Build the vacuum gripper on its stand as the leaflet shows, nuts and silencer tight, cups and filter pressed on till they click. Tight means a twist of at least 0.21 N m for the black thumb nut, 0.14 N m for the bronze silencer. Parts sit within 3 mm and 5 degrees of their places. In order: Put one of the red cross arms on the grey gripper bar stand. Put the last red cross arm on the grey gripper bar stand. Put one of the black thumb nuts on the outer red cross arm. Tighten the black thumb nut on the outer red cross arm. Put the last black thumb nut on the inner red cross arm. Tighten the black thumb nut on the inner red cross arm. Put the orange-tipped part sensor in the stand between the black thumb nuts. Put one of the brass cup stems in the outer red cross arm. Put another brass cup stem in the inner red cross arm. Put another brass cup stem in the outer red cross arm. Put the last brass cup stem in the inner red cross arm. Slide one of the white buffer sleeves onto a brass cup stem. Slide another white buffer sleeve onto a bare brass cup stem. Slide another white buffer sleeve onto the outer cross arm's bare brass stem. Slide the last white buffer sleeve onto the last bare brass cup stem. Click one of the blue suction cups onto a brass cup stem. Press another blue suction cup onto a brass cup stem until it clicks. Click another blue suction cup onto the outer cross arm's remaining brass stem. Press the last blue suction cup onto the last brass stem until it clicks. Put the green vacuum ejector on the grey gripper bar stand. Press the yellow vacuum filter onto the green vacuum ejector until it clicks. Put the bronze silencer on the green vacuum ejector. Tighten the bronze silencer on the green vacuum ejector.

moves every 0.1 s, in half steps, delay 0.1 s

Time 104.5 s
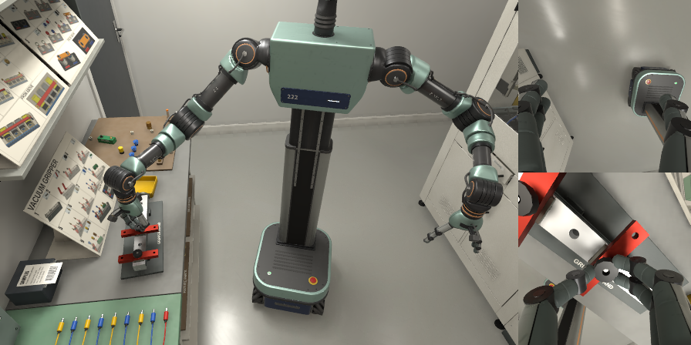C541 R399739447501600505435497576018t500482645i512517646m488518646e440673511 L663729424500600500402500519126t500575645i512426647m488426647e683655499

R496502501500614500500i500492498m500492498
R496502501500614500500t500510497i500493498
R494502502500612500500
R495502504500614500500
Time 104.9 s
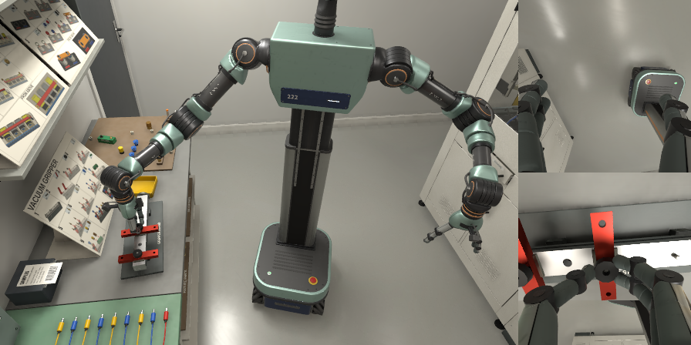C541 R399739447505600502512497599019t500482645i512517646m488518646e439672512 L663729424500600500402500519126t500575645i512426647m488426647e683655499

R495502504501612502500
R495502504501612502500
R495502504500614500500
R497502505500614500500
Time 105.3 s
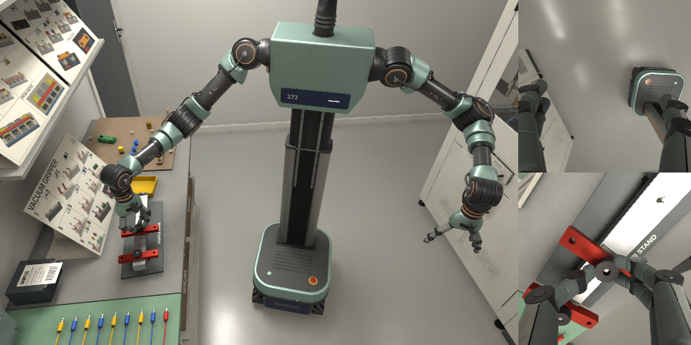C541 R398739447505600499574497567019t500482645i512518646m488518646e439672514 L663729424500600500402500519126t500575645i512426647m488426647e683655499

R497502505500612500500
R497502505500616500500
R498502507500612500500
R500502506500612500500
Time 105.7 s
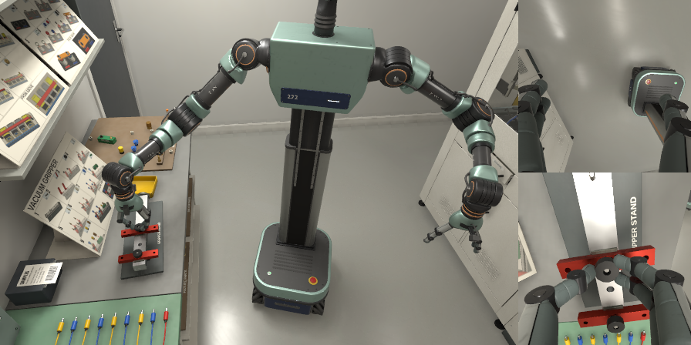C541 R398739448502600496598497482019t500482645i512518646m488518646e438673518 L663729424500600500402500519126t500575645i512426647m488426647e683655499

R500502506500614500500
R500502506502612499500
R501502504502616499500t500509497m500491497
R501502504501612502500
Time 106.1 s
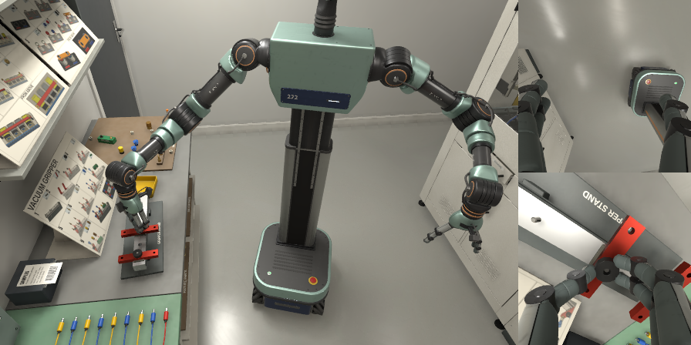C541 R399739448499600496553497415019t500482645i512518646m488518646e438674520 L663729424500600500402500519126t500575645i512426647m488426647e683655499

R500502503501612502500
R500502503500606500500t500507498i500494499m500493498
R500500503500568500500t500502499i500498499m500498499
Rt500499500i500501500m500501500
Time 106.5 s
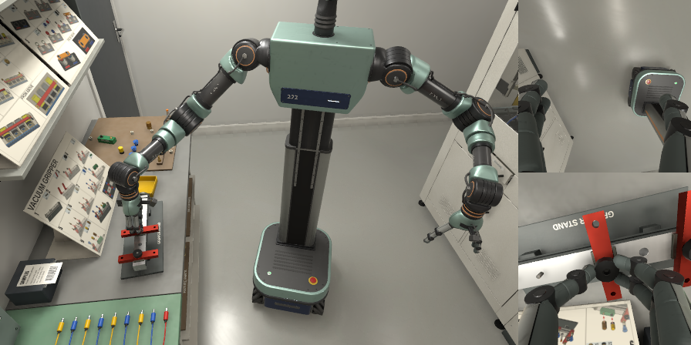C541 R399739448496600498487497401019t500482645i512518646m488518646e439674519 L663729424500600500402500519126t500575645i512426647m488426647e683655499

Rt500498500i500502500m500502500
R498498504500502500500t500497500i500504500m500503500
Rt500496500i500504500m500505500
Rt500494500i500506500m500506500
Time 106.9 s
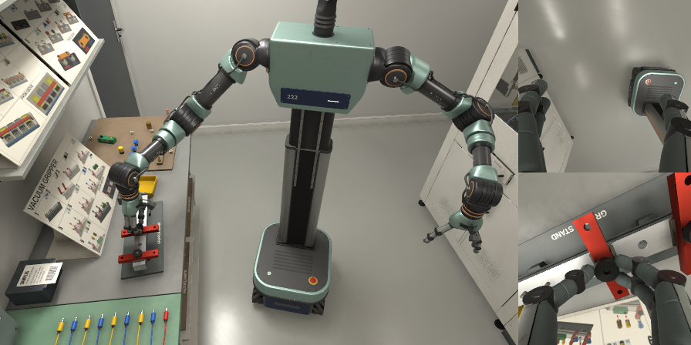C541 R399739448496600498485497401026t500479645i512522646m488522646e439674520 L663729424500600500402500519126t500575645i512426647m488426647e683655499

Rt500495500i500506500
R498498501500482500500
R498498501500440500500t500498500i500501500m500501500
R498498501499404498500
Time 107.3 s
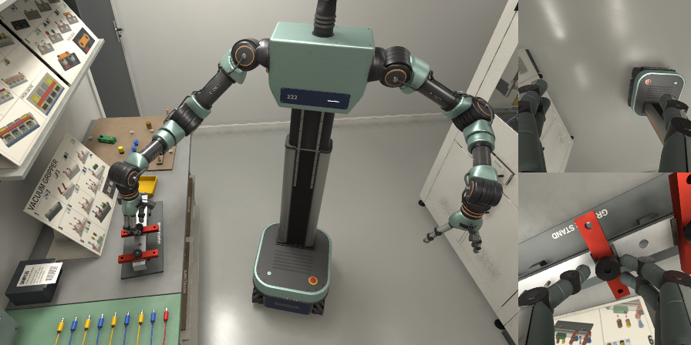C541 R399739448497600498496498400036t500474645i512527646m488526646e439674520 L662729424500600500402500519126t500575645i512426647m488426647e683655499

R498498501499390498500
R497498500498386501500
R499498498498386501500
R499498498500388500500
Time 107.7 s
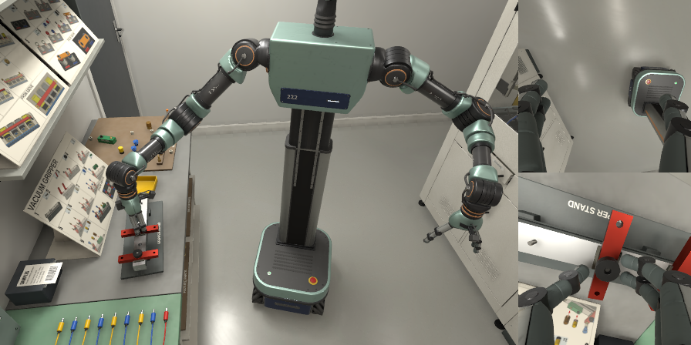C541 R398739448499600495569497427036t500473645i512527646m488526646e438673520 L662729424500600500402500519126t500575645i512426647m488426647e683655499

R500498500499386498500
R500498500499388498500
R500498500500386500500
R500498500498388501500
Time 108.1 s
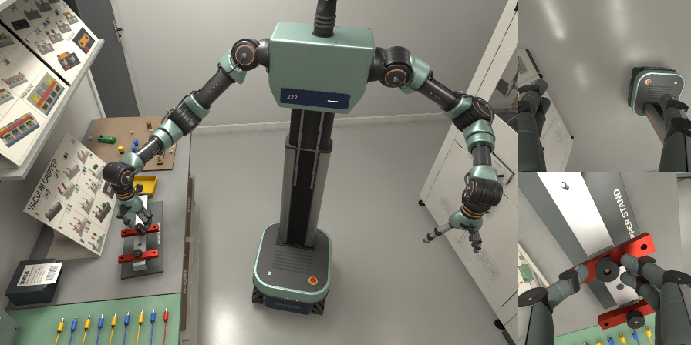C541 R398739448504600496600496503036t500473645i512527646m488526646e438672516 L663729424500600500402500519126t500575645i512426647m488426647e683655499

R501498502497388500500
R500498500499386498500
R502498499500386500500
R503498500498388501500
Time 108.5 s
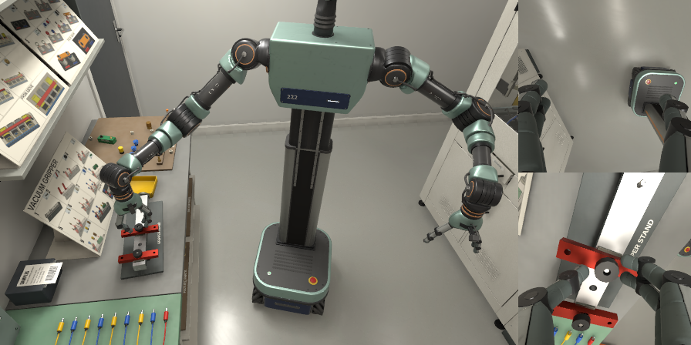C541 R398739447506600500557496582036t500473645i512527646m488526646e439672513 L662729424500600500402500519126t500575645i512426647m488426647e683655499

R501498502498386501500
R503498503500382500500
R504498502500380500500
R504498502499380498500
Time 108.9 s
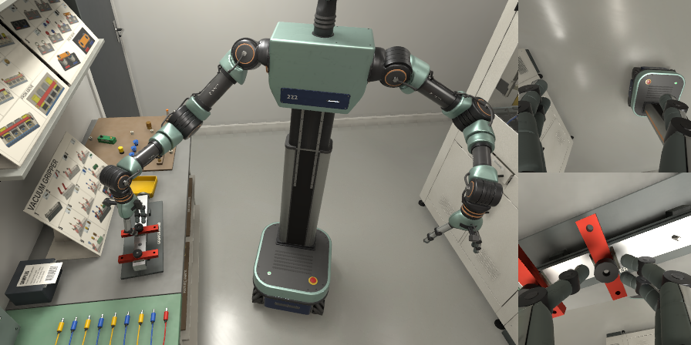C541 R399739447504600504486497599036t500473645i512527646m488526646e440672511 L663729424500600500402500519126t500575645i512426647m488426647e683655499

R501498502499384498500
R501498504497382500500
R501498504497382500500
R501498504500380500500
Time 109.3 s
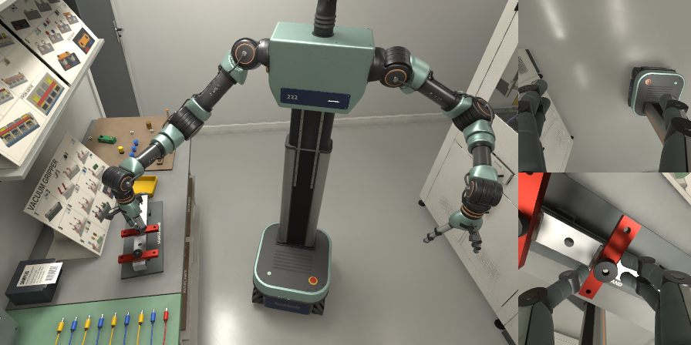C541 R399739447500600504411498545036t500473645i512527646m488526646e440673513 L663729424500600500402500519126t500575645i512426647m488426647e683655499

R501498504500380500500
R501498504499380498500
R500498506499382498500t500504500i500491500m500496500
R501498504497382500500i500490500
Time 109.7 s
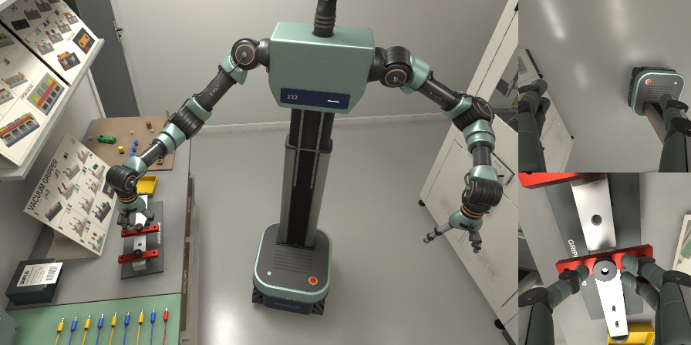C541 R399739448497600503409498459035t500474645i512525646m488526646e440674516 L663729424500600500402500519126t500575645i512426647m488426647e683655499

R500498503498412501500t500504500i500496500m500496500
R500498503500460500500t500504500i500496500m500496500
R501498502502522499500t500504500i500500501m500496500
R500498500500578500500t500504500i500499500m500496500
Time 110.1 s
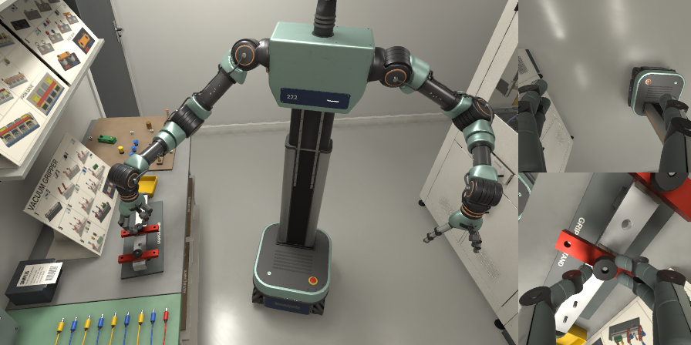C541 R399739448496600501426498432024t500478645i512519647m488521646e440674517 L663729424500600500402500519126t500575645i512426647m488426647e683655499

R500498500500610500500t500501500i500499500m500499500
R500498500500616500500t500504498i500495498m500498499
R500498497500618500500t500508497i500493497m500496498
R499498498501618502500t500511496i500491497m500494498
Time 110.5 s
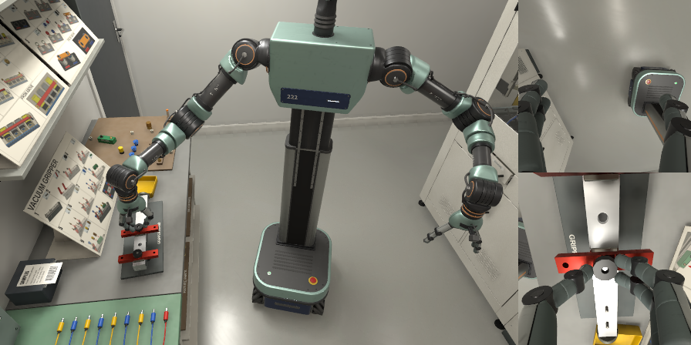C541 R399739448499600504400498510022t500479645i512519646m488518646e440674514 L663729424500600500402500519126t500575645i512426647m488426647e683655499

R499498498501618502500
R497498500501618502500t500511496i500491497m500494498
R496498498500616500500
R494498500500618500500
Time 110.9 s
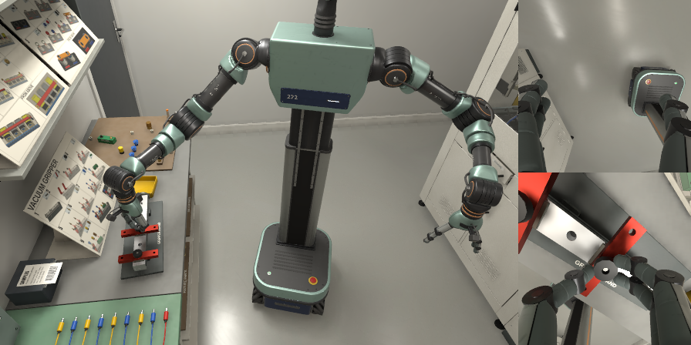C541 R399739447502600505442497582021t500480645i512518646m488518645e440673511 L663729424500600500402500519126t500575645i512426647m488426647e683655499

R496498501501620502500
R496498501501618502500
R494498502500616503500
R494498502498614501500
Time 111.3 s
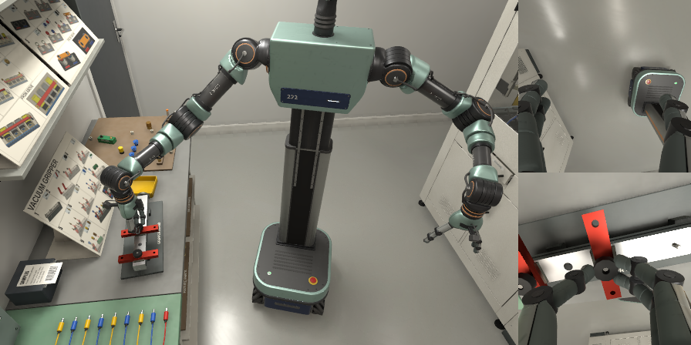C541 R399739447505600503516497599021t500480645i512519646m488518645e439672512 L663729424500600500402500519126t500575645i512426647m488426647e683655499

R495498504500614500500
R495498504500612500500
R495498504501612502500
R497498505501612502500
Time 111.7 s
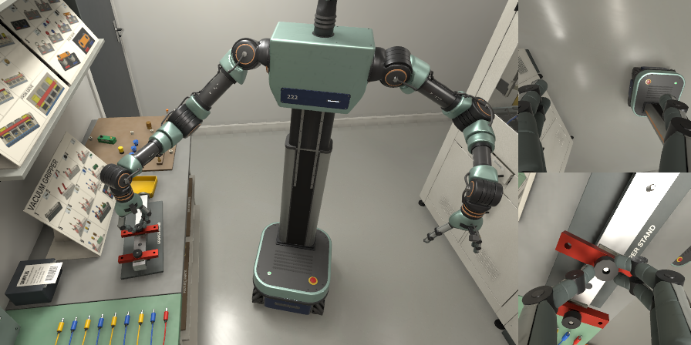C541 R399739447505600498589497545020t500481644i512519646m488518645e438672515 L663729424500600500402500519126t500575645i512426647m488426647e683655499

R497498505500612500500
R498498507500612500500
R500498506500612500500
R500498506501614502500
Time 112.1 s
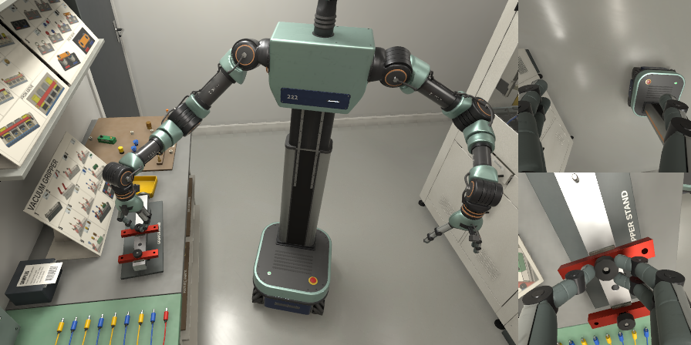C541 R398739448502600495593497465020t500481644i512519646m488518645e438673518 L663729424500600500402500519126t500575645i512426647m488426647e683655499

R500498506502612499500
R501498504500612500500
R501498504501612502500
R503498503501614502500
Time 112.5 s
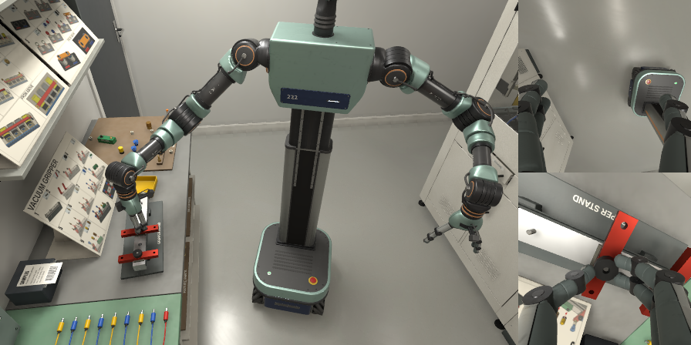C541 R398739448498600496537497407020t500481644i512519646m488518645e438674520 L663729424500600500402500519126t500575645i512426647m488426647e683655499

R503498503500608500500t500507498i500491498m500495499
R501496502500570500500t500503499i500497499m500498499
R501496502500528500500t500499500i500501500m500501500
R500496503t500498500i500502500m500502500
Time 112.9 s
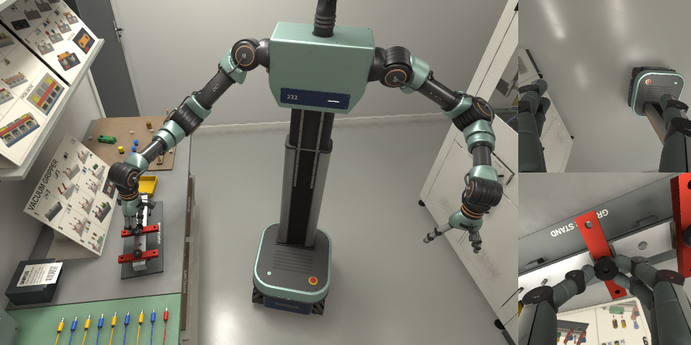C541 R399739448496600498485498401022t500479645i512519647m488518645e439674519 L662729424500600500402500519126t500575645i512426647m488426647e683655499

R500496503t500497500i500504500m500504500
Rt500496500i500504500m500504500
Rt500497500
Rt500497500i500503500m500503501
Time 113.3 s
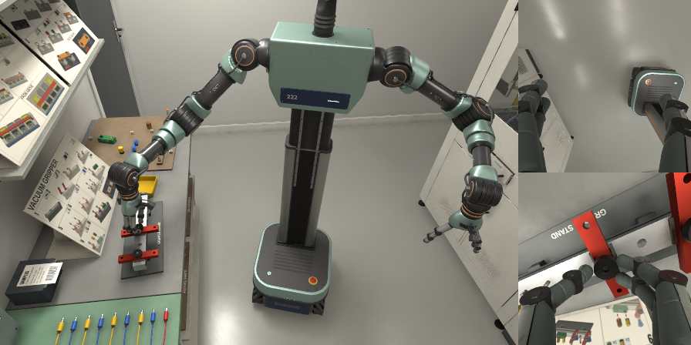C541 R399738448496600498485497401030t500476645i512524647m488522646e439674519 L663729424500600500402500519126t500575645i512426647m488426647e683655499

R501498502499490498500m500503501
R500498503499450498500i500502500
R500498503500410500500t500499500m500502500
R498500501500390500500
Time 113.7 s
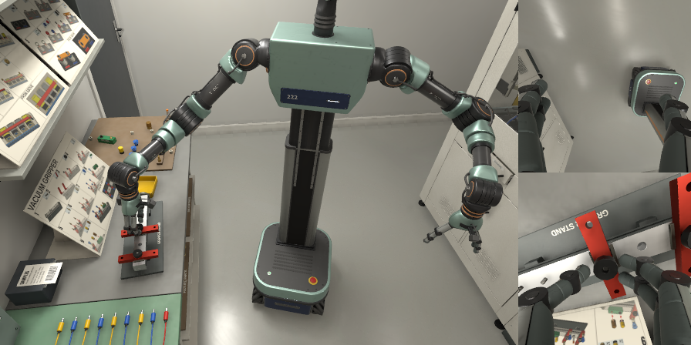C541 R399738448497600497519497402034t500474645i512526647m488525646e438674520 L663729424500600500402500519126t500575645i512426647m488426647e683655499

R498500501500386500500m500501500
R498498501499386498500
R498498501499388498500
R498498501497386500500
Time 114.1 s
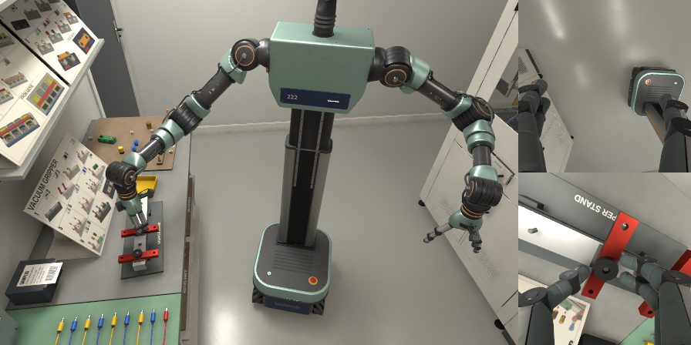C541 R398739448501600496579497439035t500474645i512526647m488525646e438673519 L663729424500600500402500519126t500575645i512426647m488426647e683655499

R500498500498386501500
R500498500500388500500
R502498499500388500500
R502498499499386498500
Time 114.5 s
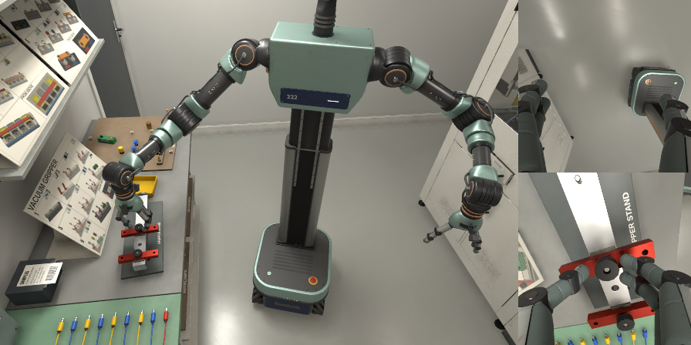C541 R398739447504600498596496528035t500474645i512526647m488525646e438672516 L662729424500600500402500519126t500575645i512426647m488426647e683655499

R500498500497386500500
R501498502498386501500
R501498502498388501500
R501498502500388500500
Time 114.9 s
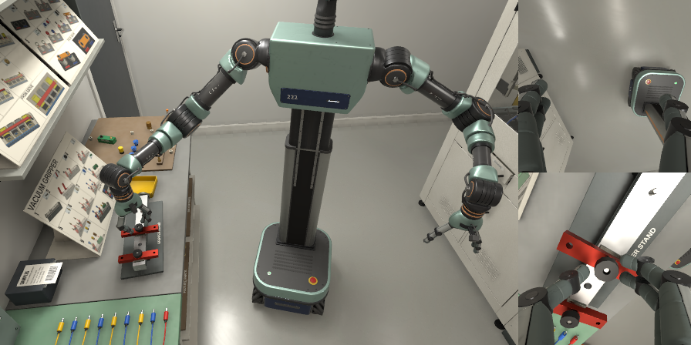C541 R399739447505600500552497586035t500474645i512526647m488525646e439672513 L662729424500600500402500519126t500575645i512426647m488426647e683655499

R503498500500386500500
R503500500499382498500
R503498503499380498500
R503498503498380501500
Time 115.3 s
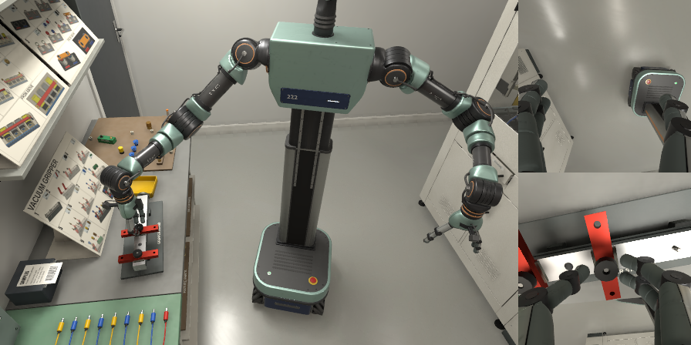C541 R399739447503600504459497591035t500474645i512526647m488525646e440672511 L663729424500600500402500519126t500575645i512426647m488426647e683655499

R503498503498382501500
R503498503499380498500
R501498504499382498500
R501500504500382500500
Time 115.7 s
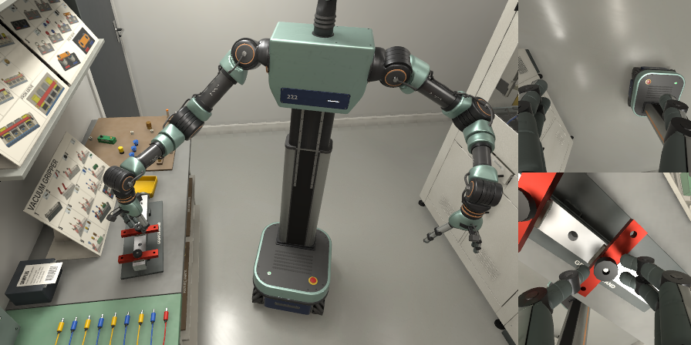C541 R399739447500600505408498538035t500474645i512526647m488525646e440674513 L663729424500600500402500519126t500575645i512426647m488426647e683655499

R501498504500382500500
R501498504499384498500t500504500i500495500m500495500
R500498506499382498500
R498498504497404500500i500495500
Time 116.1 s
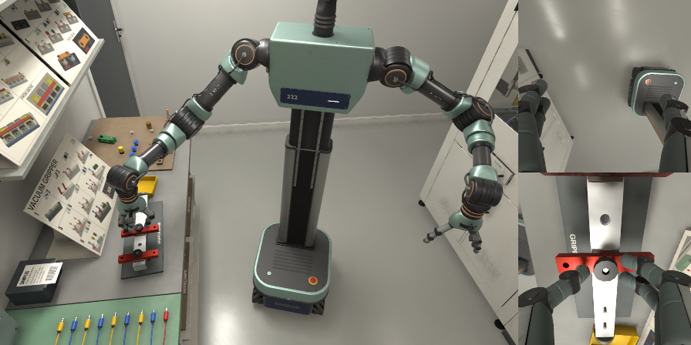C541 R399739448496600502412498453032t500475645i512524647m488524646e440674516 L663729424500600500402500519126t500575645i512426647m488426647e683655499

R500498503500450500500t500504501i500495500m500495500
R500500503500508500500t500504501i500495500m500496500
R502500499500566500500t500504500
R502498499500604500500t500503499i500497499
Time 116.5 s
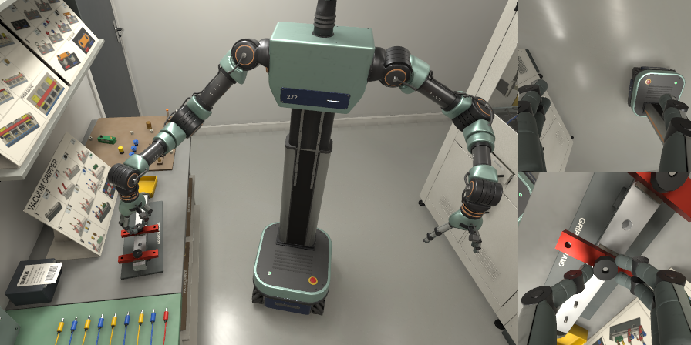C541 R399739448496600501423498436023t500479646i512520647m488519646e440674516 L663729424500600500402500519126t500575645i512426647m488426647e683655499

R502498499500616500500t500507497i500495498m500496499
R502498499500620500500t500511495i500492496m500493497
R499498498500618500500i500492497
R499498498501618502500t500512496i500490497m500491497
